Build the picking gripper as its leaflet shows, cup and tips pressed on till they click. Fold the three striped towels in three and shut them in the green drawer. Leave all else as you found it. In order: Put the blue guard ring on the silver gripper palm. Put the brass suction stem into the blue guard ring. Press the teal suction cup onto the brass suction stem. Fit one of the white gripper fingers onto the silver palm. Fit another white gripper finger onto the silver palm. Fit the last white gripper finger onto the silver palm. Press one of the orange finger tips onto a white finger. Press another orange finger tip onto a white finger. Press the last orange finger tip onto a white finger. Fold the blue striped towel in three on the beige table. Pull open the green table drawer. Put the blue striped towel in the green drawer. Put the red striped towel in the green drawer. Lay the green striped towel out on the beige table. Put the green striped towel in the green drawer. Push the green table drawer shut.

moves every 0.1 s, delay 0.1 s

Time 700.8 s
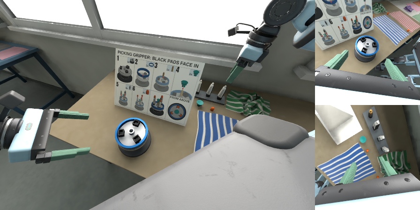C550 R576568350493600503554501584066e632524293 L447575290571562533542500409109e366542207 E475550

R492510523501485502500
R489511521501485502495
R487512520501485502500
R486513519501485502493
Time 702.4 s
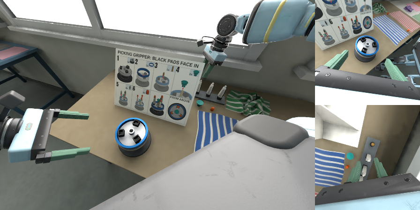C549 R559584378483598498485500599036e608514314 L447575290571562533542500409109e366542207 E475550

hold
R500500499
hold
hold
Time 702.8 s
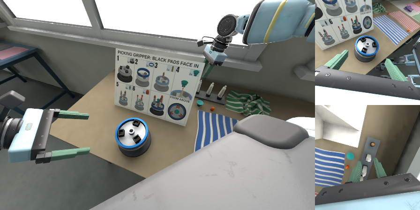C550 R559584377483598498485500599035e608514314 L447575290571562533542500409109e366542207 E475550

hold
R497502502
R494504503
R489507505
R485510507500500500497
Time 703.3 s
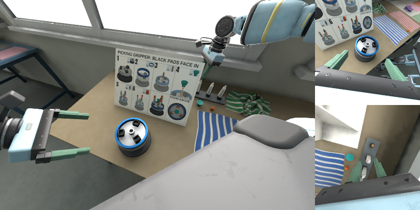C550 R558585378483598497485500599035e607514315 L447575290571562533542500409109e366542207 E475550

R482512508500500500497
R482513508
R484515508
R487518506
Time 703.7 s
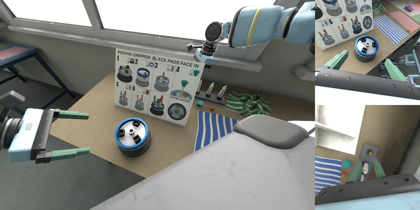C550 R550591382483598497485500599032e600515320 L447575290571562533542500409109e366542207 E475550

R491519504
R496518502
R499514501
R500510500
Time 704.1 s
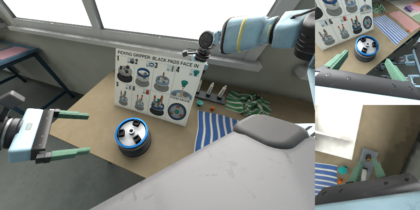C550 R547599383483598497485500599032e596518323 L447575290571562533542500409109e366542207 E475550

R499505500
hold
hold
hold
R501503500
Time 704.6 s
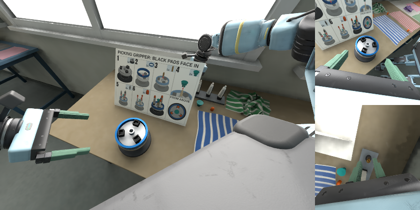C550 R546601383483598497485500599032e595520324 L447575290571562533542500409109e366542207 E475550

R501506500500500500497
R500511500
R500515500
R500517500
